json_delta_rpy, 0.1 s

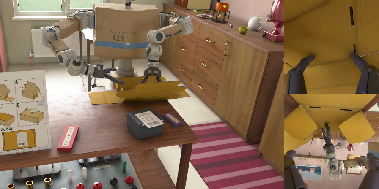R 471 -87 913, -10 96 -25, -99 -11 -3, 126, tips 0 -97 130, 0 97 132. L 500 75 818, 30 -7 -95, 19 98 -1, 98, tips 0 60 146, 0 -55 146. Base. Camera 1841 -256 1497, -88 19 -44, 18 98 6

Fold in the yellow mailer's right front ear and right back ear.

{"right": {"position": {"x": 3.1, "y": 2.7, "z": -5.6}, "rotation": {"roll": 1.1, "pitch": 0.2, "yaw": -0.1}}}
